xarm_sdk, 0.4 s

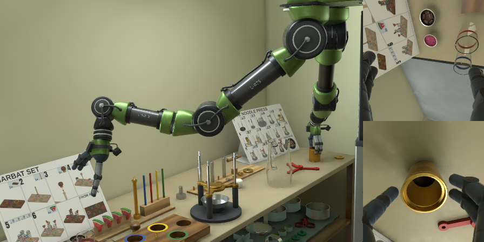R 250 -826 65, -1 0 -100, -54 84 1, 72, tips 0 -45 145, 12 44 147, -12 44 147. L 728 504 276, 47 14 -87, -80 49 -35, 126, tips 0 75 145, 12 -74 147, -12 -74 147. Base. Camera -222 1636 744, 45 -87 -20, -89 -45 -5
right.set_servo_cartesian([249.8, -826.0, 64.8, 179.7, -0.4, -147.3])
right.set_gripper_position(483)
right.move_thumb(0.0, -44.9, 145.2)
right.move_index(11.5, 43.7, 146.9)
right.move_middle(-11.5, 44.1, 146.7)
left.set_servo_cartesian([728.0, 504.3, 276.3, -158.2, 20.1, -113.7])
left.set_gripper_position(850)
left.move_thumb(0.0, 75.2, 145.4)
left.move_index(11.5, -74.1, 146.5)
left.move_middle(-11.5, -74.1, 146.5)
base.move(0.0, 0.0, 0.0)

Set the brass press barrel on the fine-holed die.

right.set_servo_cartesian([250.1, -824.6, 64.6, 179.7, -0.4, -147.3])
right.set_gripper_position(441)
right.move_thumb(0.0, -39.9, 145.2)
right.move_index(11.5, 38.7, 146.9)
right.move_middle(-11.5, 39.1, 146.7)
left.set_servo_cartesian([728.1, 504.4, 276.2, -158.1, 20.1, -113.7])
